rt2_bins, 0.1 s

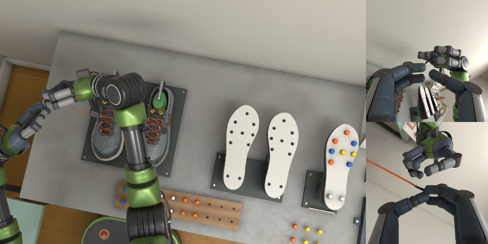R 619 195 430, -36 93 -11, -58 -13 80, 0, tips 0 -4 129, 12 4 131, -12 3 131. L 594 192 402, 83 -56 5, -36 -46 81, 5, tips 0 12 130, 12 -10 130, -12 -10 131. Base. Camera 489 -206 1452, 13 4 -99, 19 -98 -1

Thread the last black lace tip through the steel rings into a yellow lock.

0 128 128 128 128 128 128 255 128 128 128 128 128 128 128 128 128 128 128 128 128 128 128 245 128 128 128 128 128 128 128 128 128 128 128 128
